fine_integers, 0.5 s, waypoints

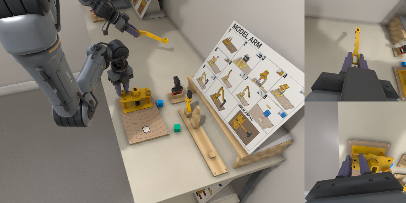R 244 80 88, 0 0 -100, 95 30 0, 25. L 393 398 179, 74 -9 -67, -12 -99 0, 22. Base. Camera 140 -680 793, 21 67 -71, 95 -30 1
24408,7962,8766,18597,25309,-32,2533,39313,39788,17931,28166,-1730,12564,2210,0,0,0

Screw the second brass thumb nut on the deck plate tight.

24440,7958,8756,28268,13707,-40,4065,39313,39782,17948,28154,-1730,12584,24,3,6,-1
